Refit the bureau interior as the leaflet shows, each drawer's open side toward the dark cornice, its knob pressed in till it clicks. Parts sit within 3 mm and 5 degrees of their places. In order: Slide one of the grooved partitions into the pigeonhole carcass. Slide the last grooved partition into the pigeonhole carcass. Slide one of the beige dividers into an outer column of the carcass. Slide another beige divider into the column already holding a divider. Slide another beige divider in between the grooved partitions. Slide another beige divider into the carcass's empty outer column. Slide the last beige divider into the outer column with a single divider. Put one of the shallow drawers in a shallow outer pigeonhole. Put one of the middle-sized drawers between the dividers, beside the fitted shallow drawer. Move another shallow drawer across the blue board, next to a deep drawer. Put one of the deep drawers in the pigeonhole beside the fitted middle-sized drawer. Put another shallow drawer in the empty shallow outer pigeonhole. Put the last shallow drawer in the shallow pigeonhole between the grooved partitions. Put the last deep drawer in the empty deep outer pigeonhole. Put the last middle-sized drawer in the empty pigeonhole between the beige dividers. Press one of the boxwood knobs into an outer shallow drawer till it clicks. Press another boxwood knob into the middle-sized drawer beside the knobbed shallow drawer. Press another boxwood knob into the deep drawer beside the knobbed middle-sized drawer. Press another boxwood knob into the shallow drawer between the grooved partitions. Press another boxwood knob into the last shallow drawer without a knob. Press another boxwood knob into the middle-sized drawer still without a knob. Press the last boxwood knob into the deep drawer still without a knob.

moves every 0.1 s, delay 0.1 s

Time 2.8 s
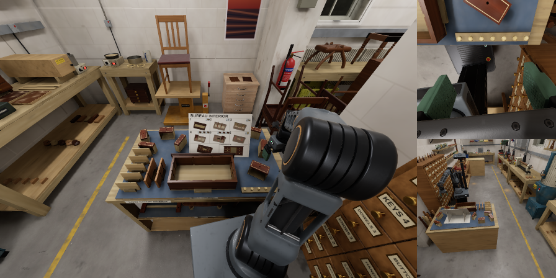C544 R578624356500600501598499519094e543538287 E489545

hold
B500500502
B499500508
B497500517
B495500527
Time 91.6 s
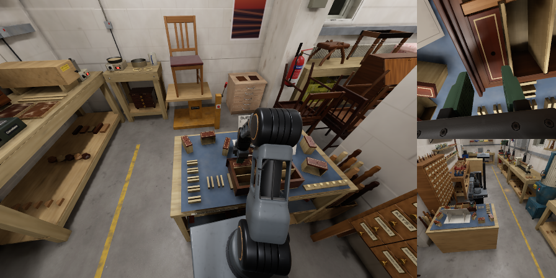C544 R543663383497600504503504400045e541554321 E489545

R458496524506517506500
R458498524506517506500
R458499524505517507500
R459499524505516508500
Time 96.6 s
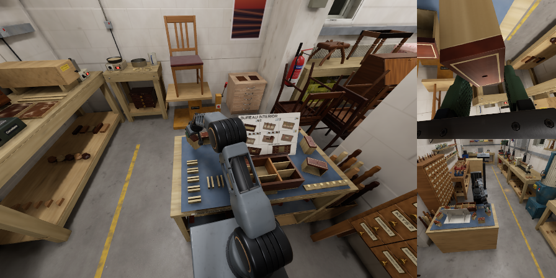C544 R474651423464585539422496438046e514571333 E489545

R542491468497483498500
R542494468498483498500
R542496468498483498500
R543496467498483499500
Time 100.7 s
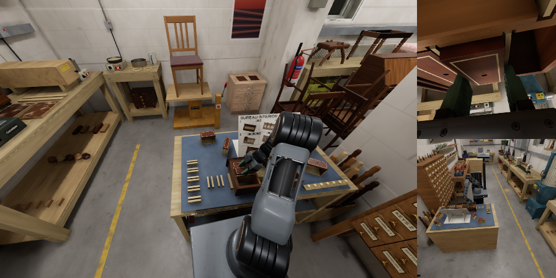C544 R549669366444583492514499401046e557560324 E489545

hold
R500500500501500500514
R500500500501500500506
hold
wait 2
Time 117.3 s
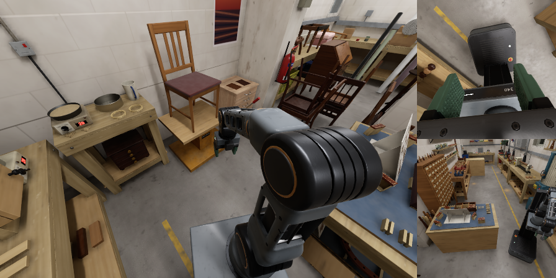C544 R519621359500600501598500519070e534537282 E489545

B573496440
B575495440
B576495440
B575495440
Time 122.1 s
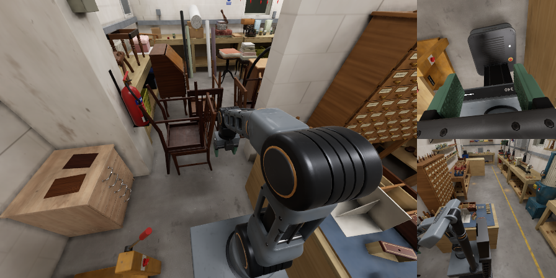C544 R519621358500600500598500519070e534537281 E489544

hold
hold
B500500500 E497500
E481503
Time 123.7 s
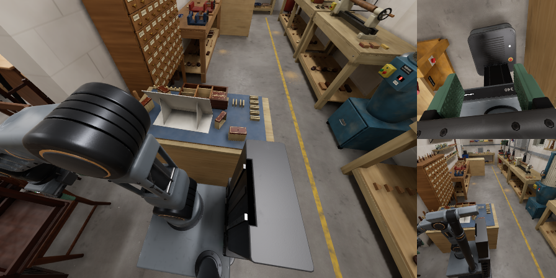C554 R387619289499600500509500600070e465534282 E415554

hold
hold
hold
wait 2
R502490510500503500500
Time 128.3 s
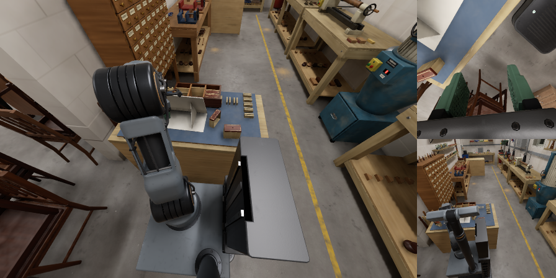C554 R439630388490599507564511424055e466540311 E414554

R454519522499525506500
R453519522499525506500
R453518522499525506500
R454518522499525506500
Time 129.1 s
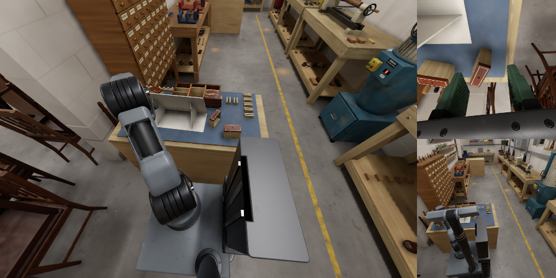C554 R396647408480597513489510401055e444563334 E414554

R454519522497524507500
R457521521497523506500
R462523519498520506500
R472525514499514505500
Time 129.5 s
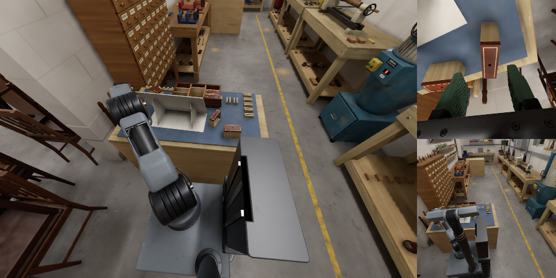C554 R378656417476596515456503410055e434582342 E414554

R482523509499509503500
R492514504500505502500
R498505502
hold
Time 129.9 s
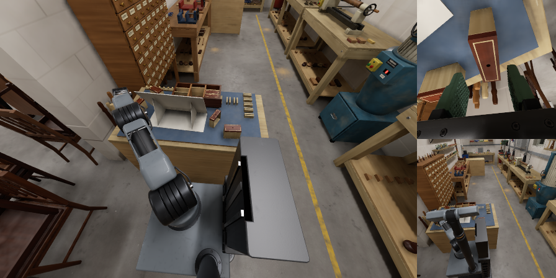C554 R373663419474595516448501414055e432591343 E414554

hold
hold
hold
R497511500
R494521500499501500500
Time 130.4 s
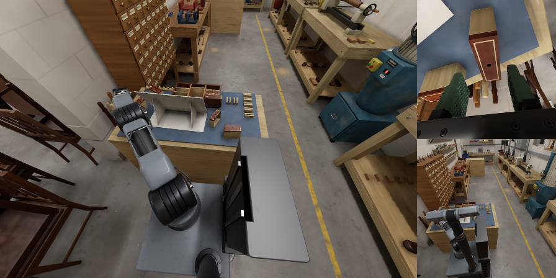C554 R373663419474595517448501414055e432590343 E414554

R493523501
R495517502500501500500
R498510501
R499503500
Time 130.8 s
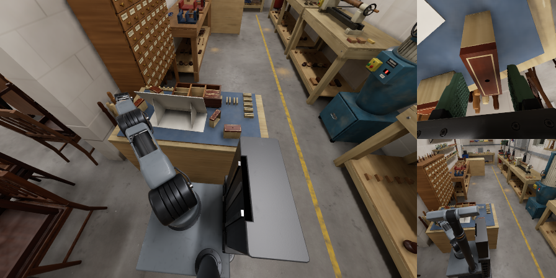C554 R371672419475595516447500415055e430599345 E414554

hold
R500499500500500500460
R500500500500500500460
R500500500500500500460
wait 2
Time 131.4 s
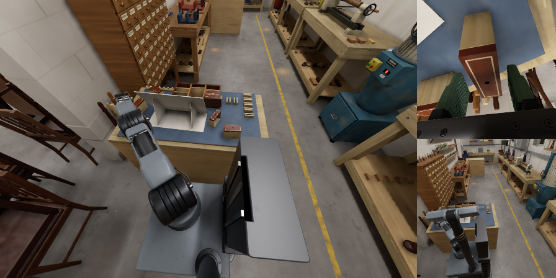C554 R370672419474595516447500415055e430600345 E414554

R500500500500500500460
R500500500500500500461
hold
hold
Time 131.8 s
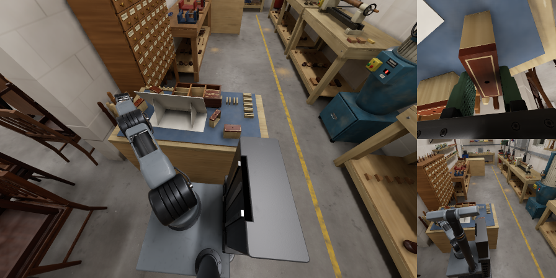C554 R370672419474595516447500415036e430600345 E414554

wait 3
R501485500
R503468499
R509455497500501500500
R516453495500503500500
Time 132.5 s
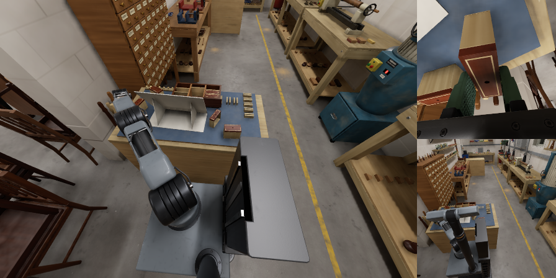C554 R371663419474595517447500415036e430595344 E414554

R526455493499505499500
R535461489499506499500
R543472487499507499500
R549482485499508499500
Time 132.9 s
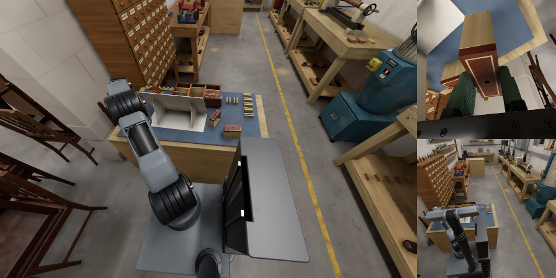C554 R384645416476595518441500420036e437574339 E414554

R552491484498508499500
R552496484498508499500
R553499484499509499500
R553501484499509499500
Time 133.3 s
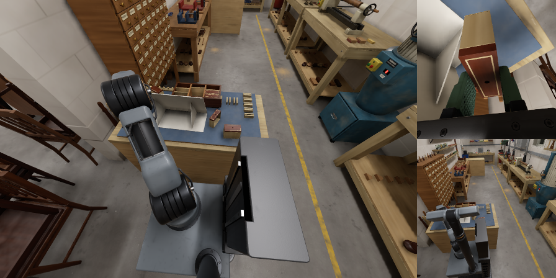C554 R406641409479596519431499427036e449558331 E414554

R553501484499509499500
R553501485499509499500
R553501485499509499500
R553501484499509499500
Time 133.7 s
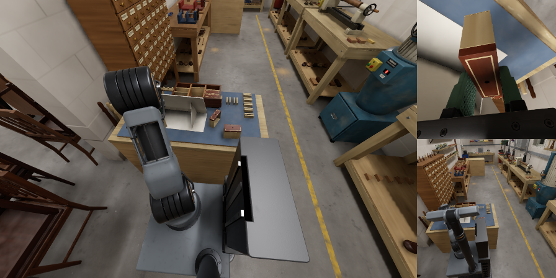C554 R429641402482596521422499437036e459549324 E414554

R553501484500508499500
R552500484500508499500
R552500485499509499500
R553501486499509499500
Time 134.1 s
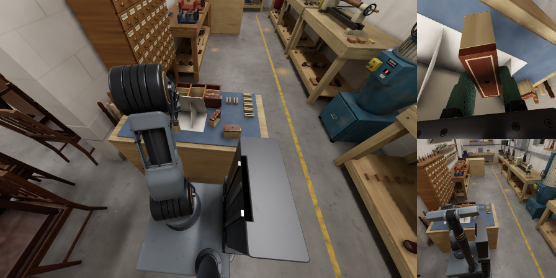C554 R454641395486596523414500449036e470542316 E414554

R554501488500509499500
R554501491500510499500
R554500498500510499500
R554501504500510499500
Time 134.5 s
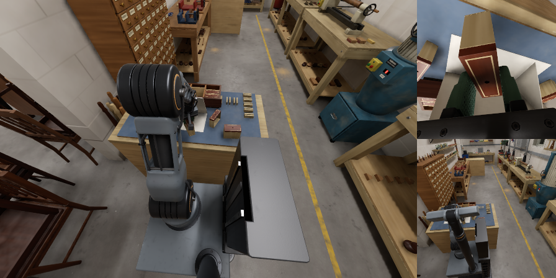C554 R475642391490597524408500460036e475540312 E414554

R554501511500510499500
R553500518501510500500
R550500524501510500500
R548501530501510499500
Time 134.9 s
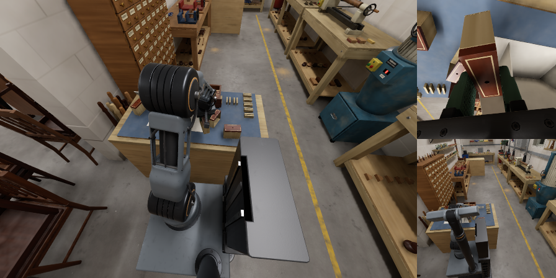C554 R498642396493596526403500474036e482542316 E414554

R544501534501510499500
R542500537501509500500
R541500538501509500500
R540501539501509499500
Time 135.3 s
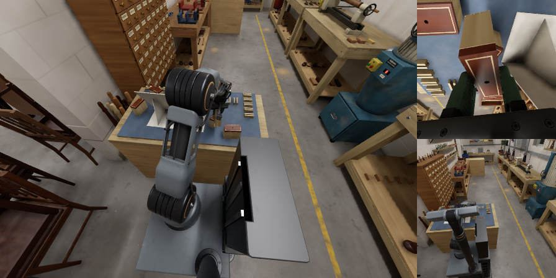C554 R519642413497596527400500490036e493553329 E414554

R539504538502509499500
R538508536502508500500
R535514533502507500500
R531520530501507500500
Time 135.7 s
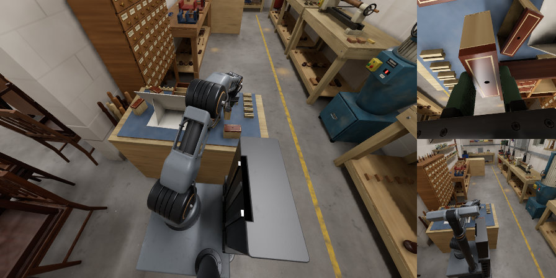C554 R533644426500596529400500501036e499564338 E414554

R524527525501506500500
R519532519501504500500
R514535513501503499500
R509536509501502499500
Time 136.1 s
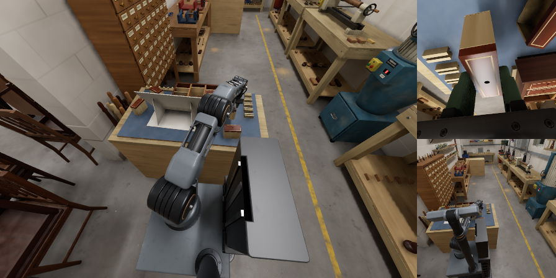C554 R543658436503596529400500509036e506588348 E414554

R505533506
R502527503501501500500
R501515501
R500505500
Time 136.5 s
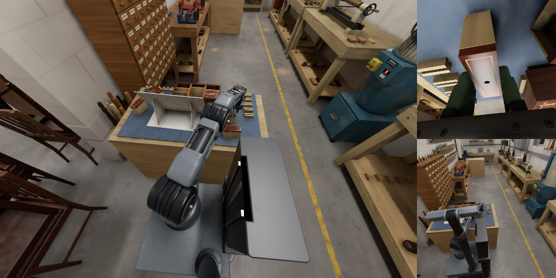C554 R545669438503595530401500510036e508596350 E414554

hold
hold
R499503500
R498506499
R499506500
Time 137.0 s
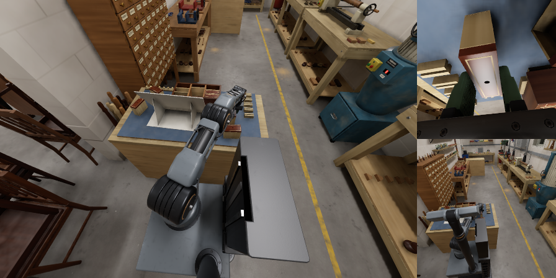C554 R545670438503595530401500510036e508597350 E414554

R500504500500500500514
R500503500
hold
hold
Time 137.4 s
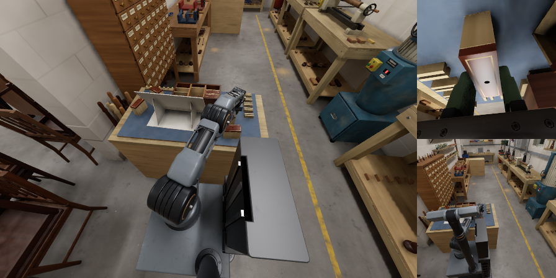C554 R545672438503595530401500510036e508598350 E414554

hold
hold
hold
hold
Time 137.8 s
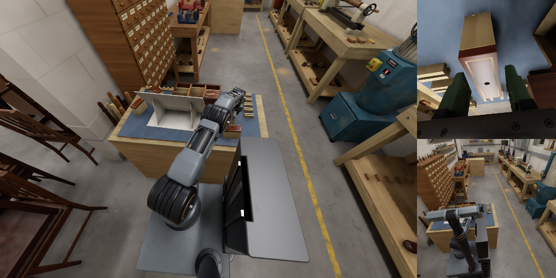C554 R545672438503595530401500510050e508598350 E414554

R499487496499496499500
R498476492498490497525
R497475485496481495500
R495484479494473494500
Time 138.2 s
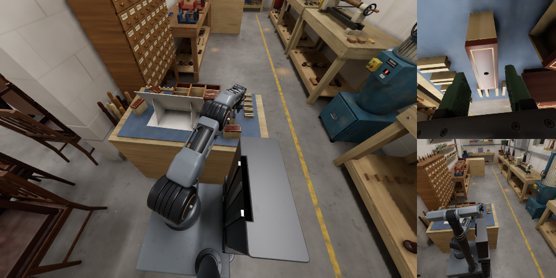C554 R544666435503596529400504500050e507592349 E414554

R495489476493470493500
R495492475493469493500
R495494476494469494500
R495495476494469495500
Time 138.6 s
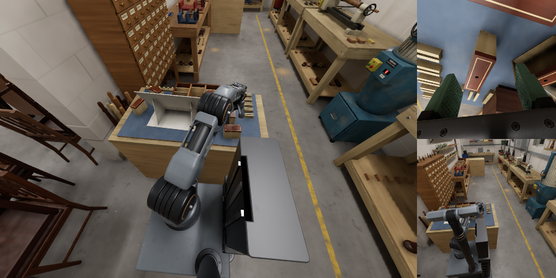C554 R542661425503598520411511455075e506581345 E414554

R494496475493468496500
R494497475493468497500
R495498476494469497500
R495499476494469498500
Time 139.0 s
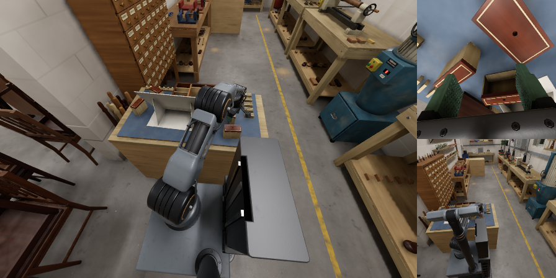C554 R539660413501599511448510415075e504571340 E414554

R495501476493468498500
R495504477494469499500
R495509482495475500500
R497512487496483500500
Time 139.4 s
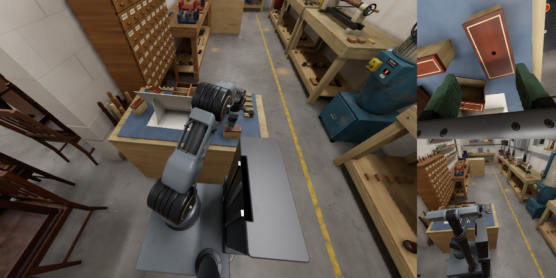C554 R537661404500600503486503401075e504567338 E414554

R499509493498491500500
hold
R500500500
hold
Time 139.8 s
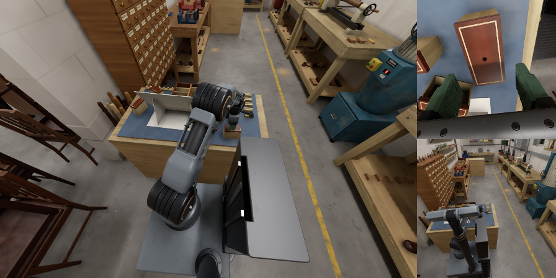C554 R537664402500600501498501400075e504568338 E414554

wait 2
R505510500
R510519500
R510522499
R505518499
